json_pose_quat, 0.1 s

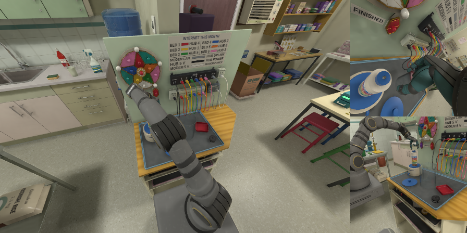R 596 78 286, 1 -3 -100, 53 -85 3, 29, tips 13 10 105, 13 67 105, 5 37 63. Base. Head -18 44. Camera 18 134 765, 68 -22 -69, -31 -95 0
{"arm": {"position": [0.596, 0.078, 0.286], "rotation": [0.017, 0.961, 0.274, 0.000], "gripper": 0.029, "thumb": [0.013, 0.010, 0.105], "index": [0.013, 0.067, 0.105], "middle": [0.005, 0.037, 0.063]}, "base": [0.000, 0.000, 0.000], "head": [-0.315, 0.768]}

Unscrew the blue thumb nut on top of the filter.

{"arm": {"position": [0.617, 0.113, 0.285], "rotation": [0.000, 0.961, 0.278, 0.003]}, "head": [-0.313, 0.768]}
